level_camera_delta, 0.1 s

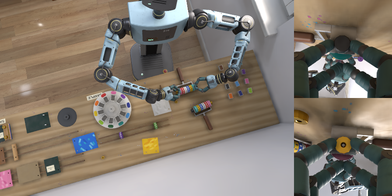R 206 1116 178, 79 58 21, -32 9 94, 17, tips 19 -16 130, 19 17 130, -19 6 127, -19 -4 126. L 330 1113 213, -78 59 -21, 32 9 -94, 19, tips 18 16 130, 19 -20 131, -19 -5 127, -19 5 126. Base. Camera 1164, 0 99 12, 100 0 0

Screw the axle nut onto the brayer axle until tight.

R499499500500500500485t500520491i500471485m500482490r500516491 L500501500500499500485t500486495i500526489m500509496r500491496 B500500500
